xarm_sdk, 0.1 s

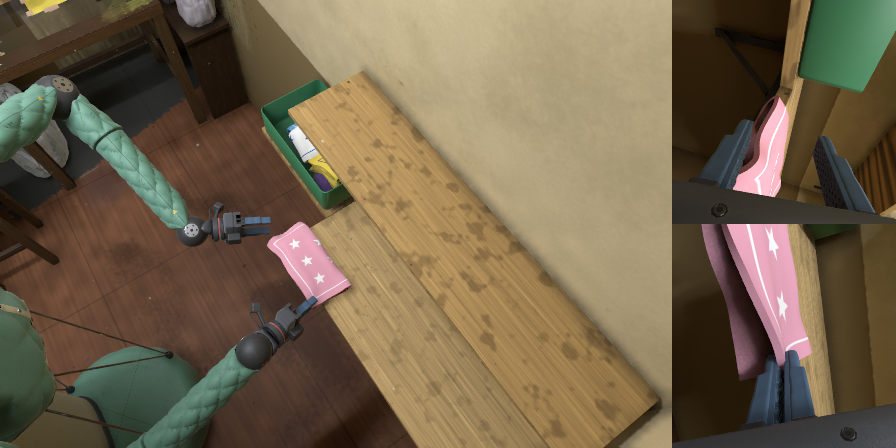R 731 -189 805, 92 22 -31, 30 7 95, 3. L 742 83 801, 90 -39 -20, 18 -9 98, 55. Base. Camera 595 -554 2079, 23 37 -90, 84 -55 -2
right.set_servo_cartesian([730.7, -189.0, 805.0, 108.3, 0.1, 103.4])
right.set_gripper_position(26)
left.set_servo_cartesian([742.3, 83.0, 800.9, 101.4, -0.7, 66.5])
left.set_gripper_position(422)
base.move(0.0, 0.0, 0.0)

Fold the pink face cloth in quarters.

right.set_servo_cartesian([730.7, -189.0, 804.8, 108.2, 0.1, 103.4])
right.set_gripper_position(39)
left.set_servo_cartesian([752.8, 85.4, 793.9, 97.9, -0.8, 73.6])
left.set_gripper_position(456)
